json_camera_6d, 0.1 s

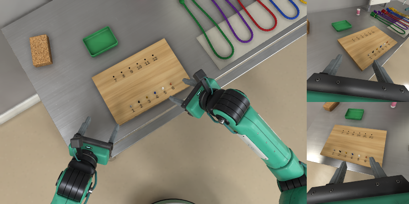R 83 -36 902, -54 -23 81, 60 -78 18, 60. L -157 71 898, 22 -68 70, 97 24 -7, 80. Camera 1003, -1 -22 -97
{"right": {"position": [0.083, -0.036, 0.902], "rotation": [-0.591, -0.580, -0.561, 0.599, -0.781, 0.177], "gripper": 0.060}, "left": {"position": [-0.157, 0.071, 0.898], "rotation": [0.122, -0.692, -0.712, 0.967, 0.244, -0.072], "gripper": 0.080}}

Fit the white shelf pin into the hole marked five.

{"done": true}
